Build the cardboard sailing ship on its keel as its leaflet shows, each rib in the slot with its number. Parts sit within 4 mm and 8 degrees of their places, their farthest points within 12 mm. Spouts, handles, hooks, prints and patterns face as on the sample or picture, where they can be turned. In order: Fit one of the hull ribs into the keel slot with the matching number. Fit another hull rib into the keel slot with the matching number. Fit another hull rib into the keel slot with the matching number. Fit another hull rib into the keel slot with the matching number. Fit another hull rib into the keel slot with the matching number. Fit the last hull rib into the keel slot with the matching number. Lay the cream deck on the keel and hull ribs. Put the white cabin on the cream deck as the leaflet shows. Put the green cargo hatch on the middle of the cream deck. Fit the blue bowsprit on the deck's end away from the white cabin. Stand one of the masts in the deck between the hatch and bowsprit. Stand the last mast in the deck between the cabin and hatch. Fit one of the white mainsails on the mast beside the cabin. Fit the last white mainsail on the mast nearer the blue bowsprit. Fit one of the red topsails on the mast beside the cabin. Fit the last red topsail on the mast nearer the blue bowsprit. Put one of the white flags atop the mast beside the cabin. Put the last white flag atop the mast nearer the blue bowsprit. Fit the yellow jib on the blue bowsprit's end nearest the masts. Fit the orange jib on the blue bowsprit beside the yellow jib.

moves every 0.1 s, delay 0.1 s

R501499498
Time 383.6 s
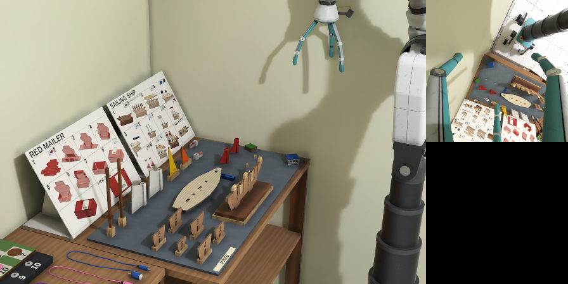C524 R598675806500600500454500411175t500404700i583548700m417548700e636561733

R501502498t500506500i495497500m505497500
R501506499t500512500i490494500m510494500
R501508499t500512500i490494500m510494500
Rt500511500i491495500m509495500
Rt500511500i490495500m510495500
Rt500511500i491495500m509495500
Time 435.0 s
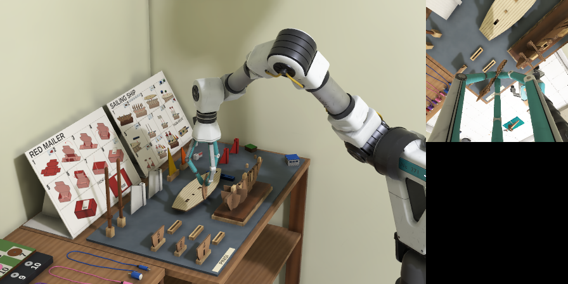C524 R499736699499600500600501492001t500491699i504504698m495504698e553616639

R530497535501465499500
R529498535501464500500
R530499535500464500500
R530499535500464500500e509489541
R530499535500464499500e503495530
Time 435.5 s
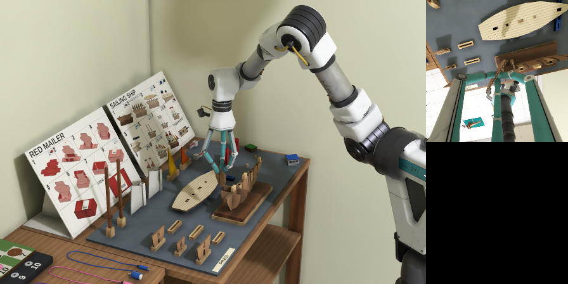C524 R511734714499600500591501541001t500491699i504504698m495504698e560607656

R529499535501464500500e498499522
R529499535501464500500e497501520
R529499533501466500500e496502519
R526499530501469500500e499501522
R520500523500476500500e501500522
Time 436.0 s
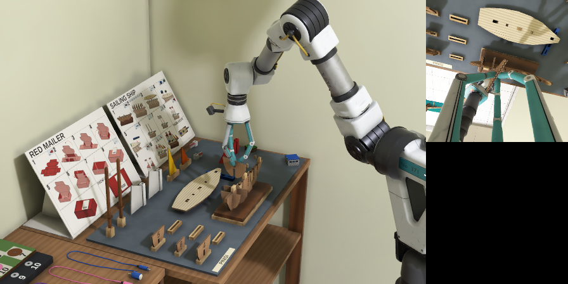C524 R522734728499600500560500580001t500491699i504504698m495504698e562605666

R513502514500485499500
R508507508501492499500
R503513502
R502514500
hold
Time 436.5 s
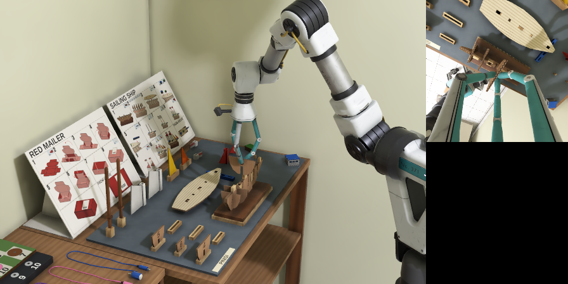C524 R527737734500600500541500591001t500491699i504504698m495504698e563604672

R502503500500500501500
hold
hold
hold
R502502500496500501500
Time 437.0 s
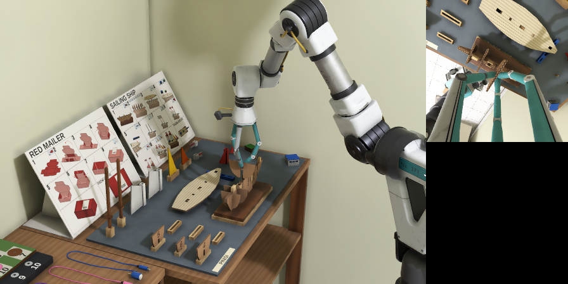C524 R527739734500600501541500591001t500491699i504504698m495504698e562605673

R502505500494499502500
R503506501494499502500
R502506501
R501505499
R501505499
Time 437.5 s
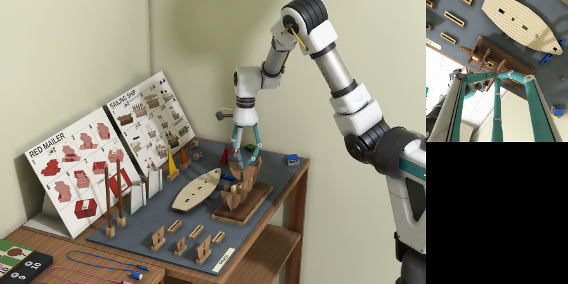C524 R528741734498600495540506591001t500491699i504504698m495504698e563605679

R501505499
R502507500
R502511500
R502516499
R502519499
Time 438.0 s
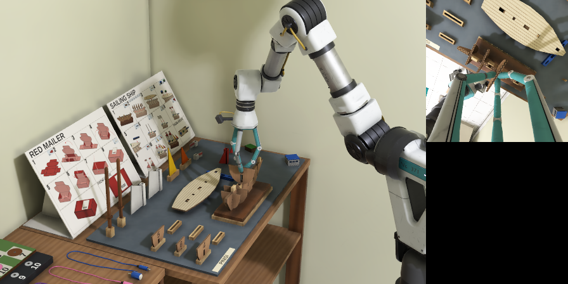C524 R527744734498600495540506592001t500492699i504504698m495504698e563605682

R501519499
R501516499
R502512499
R502508499
hold
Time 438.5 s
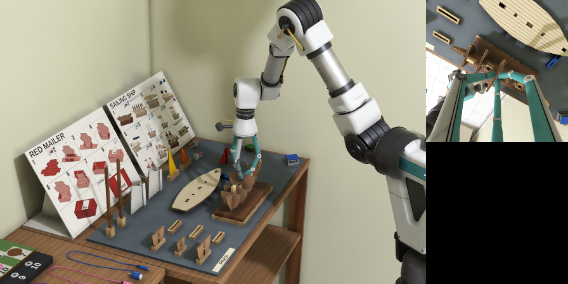C524 R527751734498600495540506592001t500492699i504504698m495504698e561608687

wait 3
Rt500511496i488491494m512492494
Rt500504499i496497498m504497498
Rt500499500i501500500m499500500
Rt500499500i501501500m499500500
R501499500t500498500i501501500m499501500
Rt500498500i502501500m498501500
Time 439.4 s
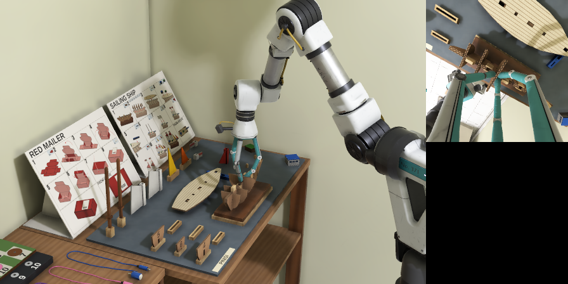C524 R528752734498600495540506591005t500489699i506506698m494505699e561608688

Rt500494500i506503500m494503500
Ri508503500m492503500
Ri507502501m494502501
hold
R502498499
